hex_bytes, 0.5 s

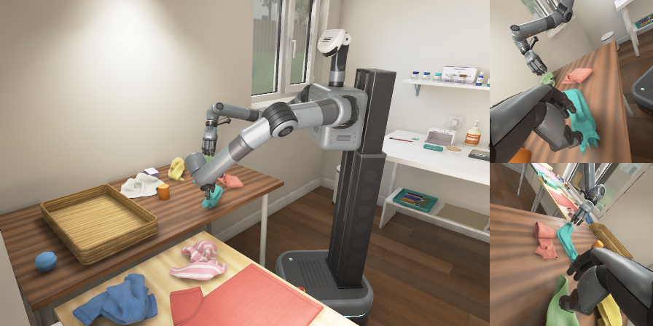R -166 538 1558, 0 100 -1, -16 -1 -99, 40, tips 17 18 124, 26 76 124, 6 75 125, -15 75 121. L -139 580 1153, 1 99 13, -10 13 -99, 36, tips 17 -21 124, 26 -73 125, 6 -74 125, -15 -74 121. Base. Camera 1378, 1 36 93, 100 -2 0

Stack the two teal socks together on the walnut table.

80080080080080080094A8008008008008008008008008008008008007F688E8EE79C8108979F08008058017FC7F9803800800800800800800800800800
